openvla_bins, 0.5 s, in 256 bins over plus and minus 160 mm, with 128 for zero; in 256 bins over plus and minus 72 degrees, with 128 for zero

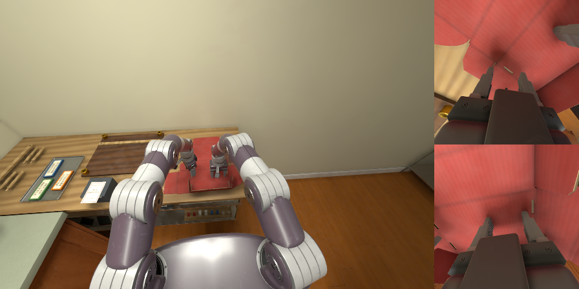R 8 180 956, 0 67 74, 99 -8 7, 65. L -157 154 942, 0 68 74, 58 60 -55, 56. Base. Camera 842, 0 -67 -74

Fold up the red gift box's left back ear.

128 128 128 128 128 128 176 97 105 141 126 84 75 152 128 128 128
